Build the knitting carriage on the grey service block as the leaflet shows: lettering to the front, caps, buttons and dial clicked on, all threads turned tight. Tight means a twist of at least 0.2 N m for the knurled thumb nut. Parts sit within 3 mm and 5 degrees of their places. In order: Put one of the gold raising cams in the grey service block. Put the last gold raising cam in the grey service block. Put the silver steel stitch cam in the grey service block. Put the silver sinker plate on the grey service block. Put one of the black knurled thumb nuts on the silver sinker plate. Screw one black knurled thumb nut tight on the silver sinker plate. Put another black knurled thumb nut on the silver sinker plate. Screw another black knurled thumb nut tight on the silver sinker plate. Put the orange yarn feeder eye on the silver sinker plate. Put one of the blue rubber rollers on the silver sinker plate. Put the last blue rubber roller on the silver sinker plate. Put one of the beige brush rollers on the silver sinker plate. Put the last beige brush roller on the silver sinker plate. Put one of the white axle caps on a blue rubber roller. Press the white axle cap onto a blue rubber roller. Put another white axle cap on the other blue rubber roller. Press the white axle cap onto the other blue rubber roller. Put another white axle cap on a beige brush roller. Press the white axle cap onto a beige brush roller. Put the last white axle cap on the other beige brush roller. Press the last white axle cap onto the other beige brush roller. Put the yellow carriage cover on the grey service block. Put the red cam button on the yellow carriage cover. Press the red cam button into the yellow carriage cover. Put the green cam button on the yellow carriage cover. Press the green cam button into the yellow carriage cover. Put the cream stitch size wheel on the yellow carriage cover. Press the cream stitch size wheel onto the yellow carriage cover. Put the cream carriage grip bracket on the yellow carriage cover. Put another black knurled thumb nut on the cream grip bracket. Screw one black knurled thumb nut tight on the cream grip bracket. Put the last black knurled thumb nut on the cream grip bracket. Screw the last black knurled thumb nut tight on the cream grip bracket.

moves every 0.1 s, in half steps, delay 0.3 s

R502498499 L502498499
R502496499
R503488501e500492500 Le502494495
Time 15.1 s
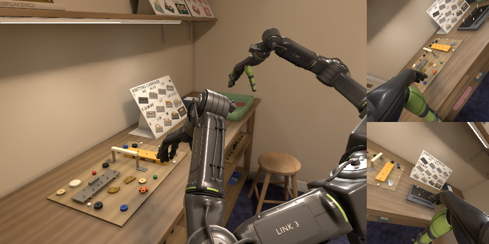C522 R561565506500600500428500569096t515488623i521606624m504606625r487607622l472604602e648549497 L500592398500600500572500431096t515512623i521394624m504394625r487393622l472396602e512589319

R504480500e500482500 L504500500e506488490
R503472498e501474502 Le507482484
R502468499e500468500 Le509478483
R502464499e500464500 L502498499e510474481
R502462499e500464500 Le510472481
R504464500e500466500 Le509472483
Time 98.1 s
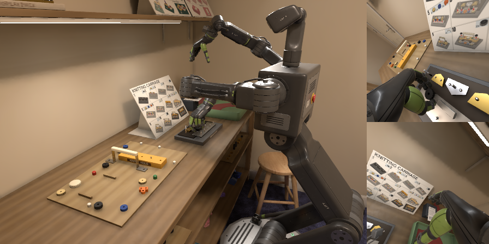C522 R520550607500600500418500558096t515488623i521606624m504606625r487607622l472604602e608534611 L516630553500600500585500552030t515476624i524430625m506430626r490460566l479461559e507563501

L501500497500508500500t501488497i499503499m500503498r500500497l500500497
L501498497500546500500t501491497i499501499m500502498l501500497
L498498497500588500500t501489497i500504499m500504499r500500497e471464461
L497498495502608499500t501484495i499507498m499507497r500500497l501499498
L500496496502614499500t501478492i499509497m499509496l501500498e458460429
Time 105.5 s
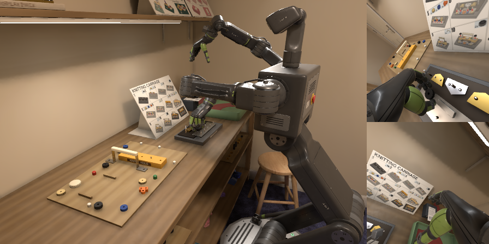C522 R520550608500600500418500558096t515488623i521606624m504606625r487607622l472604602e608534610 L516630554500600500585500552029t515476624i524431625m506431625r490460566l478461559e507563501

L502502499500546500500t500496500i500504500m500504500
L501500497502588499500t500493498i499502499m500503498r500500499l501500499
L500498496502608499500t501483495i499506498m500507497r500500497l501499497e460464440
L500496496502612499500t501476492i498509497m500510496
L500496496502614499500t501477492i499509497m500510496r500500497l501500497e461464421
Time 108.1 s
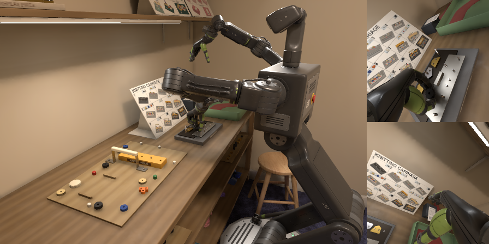C522 R520549607500600500418500558096t515488623i521606624m504606625r487607622l472604602e608534611 L516630554500600500555500417028t516475624i524432625m506431625r491460561l479461556e493551473

L501500497498386501500
L501498497498386501500e542538568
L501498497499396503500
L503498496499436503500
L503500496500476500500
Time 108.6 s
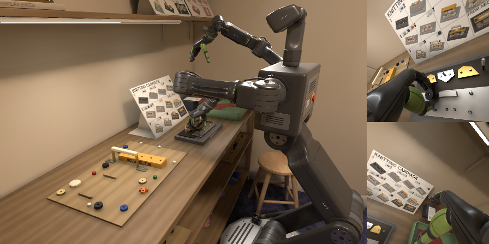C522 R521550608500600500418501558096t515488623i521606624m504606625r487607622l472604602e608534611 L516630554500600500600500505029t515476624i524431625m506431625r490460565l479461559e502558494

hold
hold
L501500497t500496500i500503500m500505500
L501502497500508500500
L502502499500548500500m500504500e486478483
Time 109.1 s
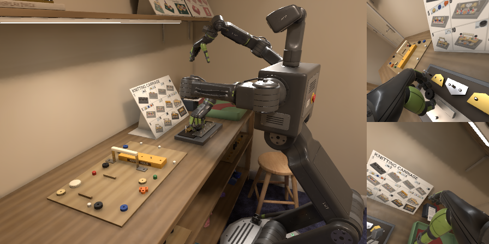C522 R520550608500600500418500558096t515488623i521606624m504606625r487607622l472604602e608534611 L516630554500600500585500553029t515476624i524431625m506431625r490460566l479461559e507564501

L499498498500588500500t499500500i500498501m501500500
L501496497500608500500t500490498i499503500m500505498r500500499l500499499
L503496496502612499500t502478493i499509498m499510496r500500497l501499498e459466431
L502498495502612499500t503470489i498514496m499514494l501499497
L501498497502612499500t501476491i499509497m500513495r500500497e465470417
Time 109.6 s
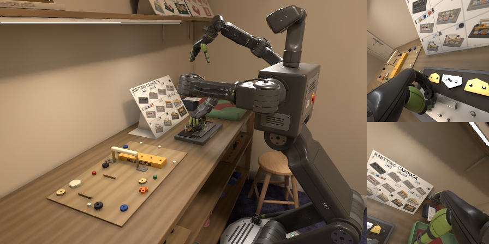C522 R521550608500600500418500558096t515488623i521606624m504606625r487607622l472604602e608534611 L516631554500600500598500521024t516473624i524434625m506435625r490460566l479461559e504560497

L499496498502614499500t499478492i499510497m500513495r500500497l500500498
L499496498502606499500t498481494i499508498m500510497l500500498e478476423
L499496498502566499500t498485495i499506498m500509497r500500497l500500498
Lt497488497i499504499m500507498l500499498
L500496500502502499500t497492498i499503499m500506498r500499497l500499498
